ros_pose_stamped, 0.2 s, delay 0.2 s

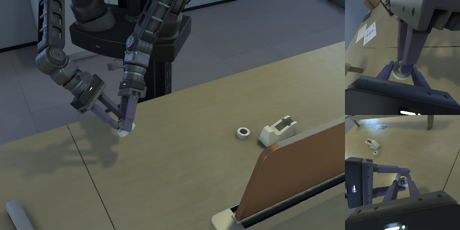R 586 193 139, -10 66 -75, 99 -3 -16, 30. L 585 213 116, 71 5 -70, -53 -61 -59, 57. Camera 1389 619 920, -73 -23 -65, -31 95 1
right_pose: {position: {x: 0.5855, y: 0.1934, z: 0.1393}, orientation: {x: -0.691, y: -0.629, z: -0.197, w: 0.297}}
right_gripper: {position: 0.0302}
left_pose: {position: {x: 0.5854, y: 0.2132, z: 0.1157}, orientation: {x: -0.831, y: 0.397, z: -0.338, w: 0.193}}
left_gripper: {position: 0.0567}

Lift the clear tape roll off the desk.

right_pose: {position: {x: 0.5895, y: 0.1950, z: 0.1378}, orientation: {x: -0.691, y: -0.629, z: -0.198, w: 0.297}}
right_gripper: {position: 0.0000}
left_pose: {position: {x: 0.5854, y: 0.2131, z: 0.1159}, orientation: {x: -0.831, y: 0.397, z: -0.338, w: 0.193}}
left_gripper: {position: 0.0468}
